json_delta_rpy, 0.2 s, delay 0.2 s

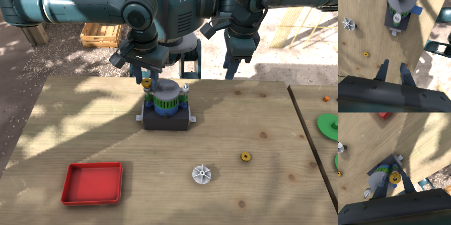R 393 -49 188, 1 0 -100, -40 -91 0, 36. L 374 176 221, -1 0 -100, -100 0 1, 32. Base. Camera 822 7 640, -58 1 -81, -1 100 2

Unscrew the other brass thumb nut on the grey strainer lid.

{"right": {"position": {"x": -0.2, "y": 0.4, "z": 0.4}, "rotation": {"roll": -0.3, "pitch": 0.1, "yaw": -25.5}}}
